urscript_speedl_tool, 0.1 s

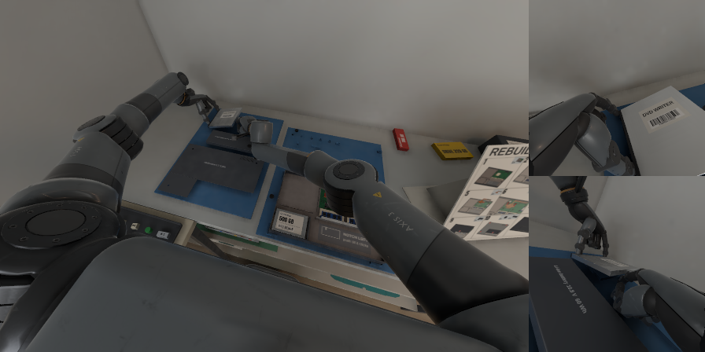R -95 561 590, -26 94 24, -20 -29 94, 0, tips 35 77 94, 30 114 119, 6 40 65, -13 38 60. L -244 535 690, 42 90 -11, -17 -4 -98, 56, tips 16 3 123, 28 -96 125, 6 -43 74, -13 -40 66. Base. Head 15 57. Camera 556, 0 84 55, 100 0 0

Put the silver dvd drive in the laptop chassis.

speedl(in_tool([-0.006, -0.002, 0.001, -0.02, -0.03, -0.06]), a=5) # right
rq_move(255) # right
set_thumb([0.000, 0.000, 0.000]) # right
set_index([-0.001, -0.019, 0.005]) # right
set_middle([0.000, 0.000, 0.000]) # right
set_ring([0.000, 0.000, 0.000]) # right
speedl(in_tool([-0.012, 0.001, -0.008, 0.02, -0.09, 0.01]), a=5) # left
rq_move(99) # left
set_thumb([0.000, 0.000, 0.000]) # left
set_index([0.000, 0.000, 0.000]) # left
set_middle([0.000, 0.000, 0.000]) # left
set_ring([0.000, 0.000, 0.000]) # left
set_base([0.000, 0.000, 0.00])
set_head([0.00, 0.00])
